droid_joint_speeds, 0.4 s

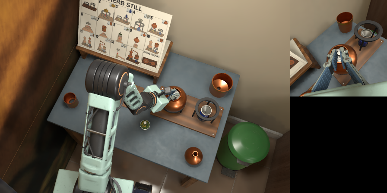R joints 2 43 -9 131 -145 36 2, 509 -208 176, 50 -51 -70, -71 -70 0, 11. Torso joints 417. Base. Camera -2 -159 1416, 36 6 -93, 16 -99 0

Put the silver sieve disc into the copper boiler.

[-0.02, 0.00, -0.02, -0.01, 0.03, -0.03, -0.03, 0.81, 0.000, 0.000, 0.000, 0.000]
